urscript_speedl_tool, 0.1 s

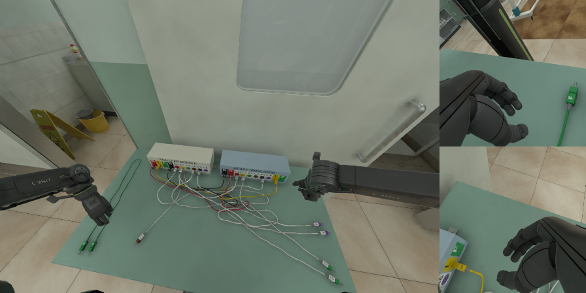R 312 524 297, -35 80 49, 84 50 -22, 19, tips 13 23 104, 20 55 106, 5 55 105, -8 34 55, -18 33 50. L -461 610 202, -12 99 -7, -78 -5 63, 19, tips 12 -24 104, 20 -55 105, 6 -55 106, -8 -34 55, -18 -32 50. Base. Camera 696, 0 71 70, 100 0 0

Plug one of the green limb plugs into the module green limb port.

speedl(in_tool([0.000, 0.000, 0.000, 0.00, 0.00, 0.00]), a=5) # right
rq_move(194) # right
set_thumb([0.000, 0.000, 0.000]) # right
set_index([0.000, 0.000, 0.000]) # right
set_middle([0.000, 0.000, 0.000]) # right
set_ring([0.000, 0.000, 0.000]) # right
set_little([0.000, 0.000, 0.000]) # right
speedl(in_tool([0.067, 0.015, 0.021, 0.15, 0.05, -0.77]), a=5) # left
rq_move(195) # left
set_thumb([0.000, 0.000, 0.000]) # left
set_index([0.000, 0.000, 0.000]) # left
set_middle([0.000, 0.000, 0.000]) # left
set_ring([0.000, 0.000, 0.000]) # left
set_little([0.000, 0.000, 0.000]) # left
set_base([0.000, 0.000, 0.00])
